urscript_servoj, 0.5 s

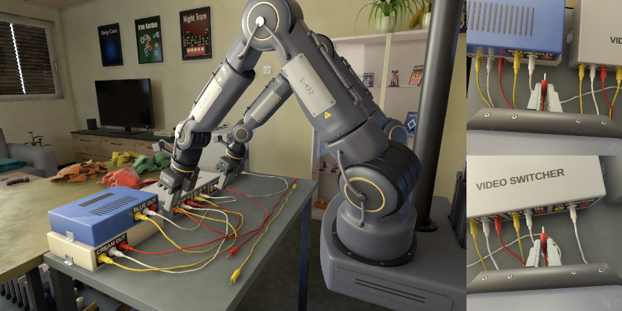R joints -47 54 -39 99 6 19 20, 552 -66 838, 41 -3 -91, -8 -100 0, 11. L joints -19 38 -22 101 -20 21 17, 564 198 864, 41 0 -91, 0 -100 0, 11. Torso joints 467. Base. Camera 66 745 1180, 46 -85 -24, -88 -47 -2
servoj([-0.8209, 0.9499, -0.6852, 1.7238, 0.1010, 0.3325, 0.3571]) # right
rq_move(230) # right
servoj([-0.3308, 0.6552, -0.3805, 1.7635, -0.3405, 0.3597, 0.2894]) # left
rq_move(231) # left
set_torso([0.467])
set_base([0.000, 0.000, 0.0000])

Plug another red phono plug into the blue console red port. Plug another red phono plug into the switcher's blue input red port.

servoj([-0.6793, 1.0302, -0.5906, 1.6164, 0.0846, 0.2864, 0.2724]) # right
rq_move(255) # right
servoj([-0.2798, 0.7276, -0.3428, 1.6675, -0.3221, 0.3737, 0.2635]) # left
rq_move(255) # left
